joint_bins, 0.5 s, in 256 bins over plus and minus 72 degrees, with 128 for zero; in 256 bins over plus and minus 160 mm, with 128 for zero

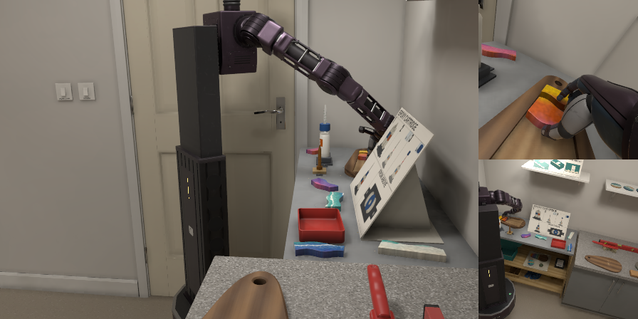R joints 48 41 -90 32 -13 56 81, 494 -277 890, -5 37 -93, 69 68 24, 33, tips 13 8 105, 13 71 106, 5 37 62, -9 34 55, -18 33 49. Torso joints 858. Base. Camera -701 -1571 1330, 42 87 -26, 90 -44 -3

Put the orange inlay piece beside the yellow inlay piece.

129 125 128 126 127 128 130 104 128 128 128 128 128 128 128 128 128 128 128 128 128 128 128 128 128 128 128
